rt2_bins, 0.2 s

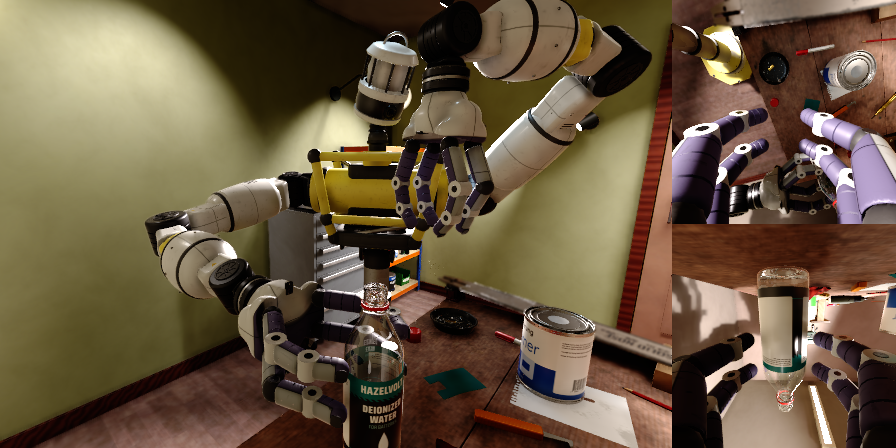R 909 109 130, 50 86 -4, -86 50 0, 97, tips 30 -61 234, 29 62 234, -29 62 234, -29 -61 234. L 617 198 278, 0 0 -100, 73 68 0, 53, tips 29 40 235, 29 -39 235, -29 -39 234, -29 40 235. Camera 1294 171 396, -95 -25 -19, -26 97 0

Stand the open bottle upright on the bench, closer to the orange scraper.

0 127 126 128 128 128 128 124 128 124 128 128 132 128 128 131 128 128 125 128 128 128 128 128 128 128 188 128 128 128 128 128 128 128 128 128 128 128 128
